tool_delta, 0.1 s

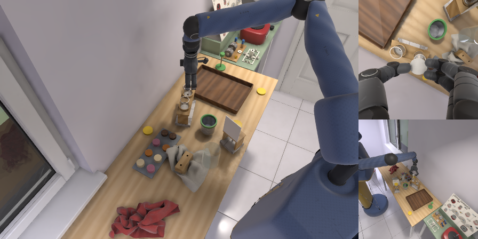R 49 1003 1012, 0 100 -2, 5 -2 -100, 29, tips 0 -28 159, 15 23 160, -15 24 160. Base. Camera 1294, 0 79 61, 100 0 0

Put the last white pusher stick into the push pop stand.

R495449494501500485485t500505498i500496499m500497499 B500500500
